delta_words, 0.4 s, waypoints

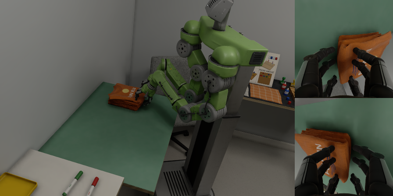R 85 917 1497, -45 89 -4, 87 42 -24, 45, tips 18 -30 147, 18 31 147, -18 31 147, -18 -31 147. L 53 916 1380, -36 90 25, -88 -42 23, 45, tips 18 30 147, 18 -31 147, -18 -31 147, -18 30 147. Base. Camera 1001, 6 54 84, 99 -10 0

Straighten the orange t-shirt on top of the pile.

R right 1 up 7 near 1 open 1t500500500i500500500m500500500r500500500 L right 1 up 6 open 1t500500500i500500500m500500500r500500500 B500500500
